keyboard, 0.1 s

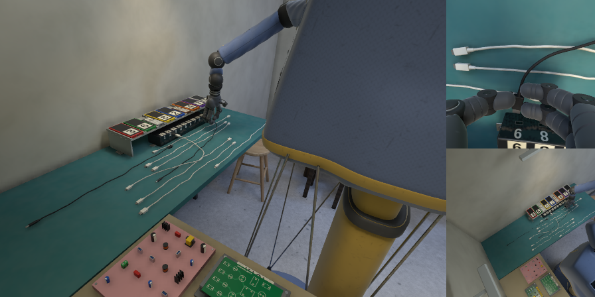R -35 589 1366, -5 99 15, -57 9 -82, 6, tips 0 -19 159, 15 9 160, -15 12 161. Base. Camera 629, 3 49 87, 100 -5 0

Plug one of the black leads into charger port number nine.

> a1 f1 w1 x6
